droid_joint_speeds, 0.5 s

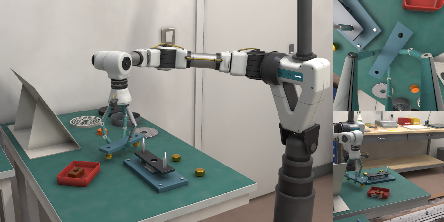R joints 103 42 -89 66 -89 96 -83, 677 -274 57, 0 0 -100, 29 -96 0, 62, tips 0 -32 201, 32 24 199, -34 23 199. Torso joints 255. Camera 1344 970 607, -55 -78 -30, -82 57 -1

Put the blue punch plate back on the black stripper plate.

[0.18, -0.25, 0.07, -0.13, 0.07, 0.23, -0.59, 0.74, 0.000, 0.002, -0.003, -0.004, -0.019, -0.003, 0.009, -0.018, -0.001, 0.000]
